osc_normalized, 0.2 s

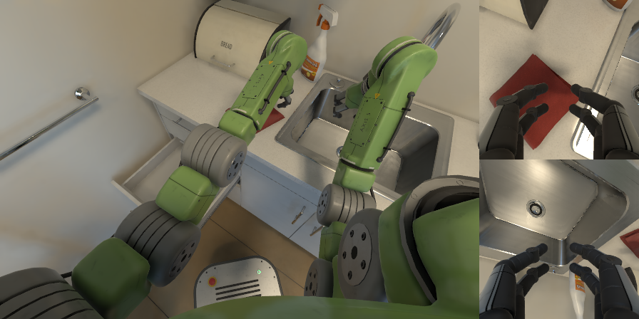R 501 -435 1039, 42 -23 -88, 34 94 -8, 33, tips 18 -25 146, 18 25 147, -18 25 147, -18 -25 147. L 643 -236 993, 40 -12 -91, -37 -93 -4, 34, tips 18 25 146, 18 -25 147, -18 -25 147, -18 25 146. Camera 103 -15 1471, 53 -9 -84, -17 -98 0

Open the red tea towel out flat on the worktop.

[0.000, 0.000, 0.000, 0.000, 0.000, 0.000, 0.46, 0.000, 0.000, 0.000, 0.000, 0.000, 0.000, 0.000, 0.000, 0.000, 0.000, 0.000, 0.000, 0.018, -0.083, -0.004, -0.025, 0.023, 0.033, 0.45, 0.000, 0.000, 0.000, 0.000, 0.000, 0.000, 0.000, 0.000, 0.000, 0.000, 0.000, 0.000]
